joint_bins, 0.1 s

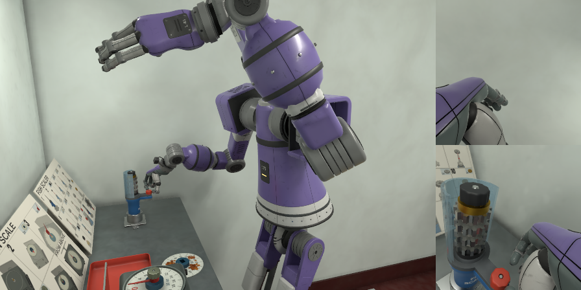R joints -9 35 17 123 6 -86 84, 336 -444 121, 29 8 -95, 25 -97 0, 18, tips 11 23 106, 17 68 107, 7 43 74, -10 41 66. L joints 97 56 -31 91 -95 77 -101, 505 247 678, 32 -86 -40, -93 -36 3, 96, tips 15 12 123, 21 -106 124, 4 -106 125, -13 -107 122. Torso joints 530. Base. Camera 629 865 648, -42 -88 -24, -90 43 -1

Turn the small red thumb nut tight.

135 129 122 124 126 126 129 45 128 128 128 128 128 128 128 128 128 128 128 128 128 127 127 127 128 128 127 255 128 128 128 128 128 128 128 128 128 128 128 128 128 128 128 128
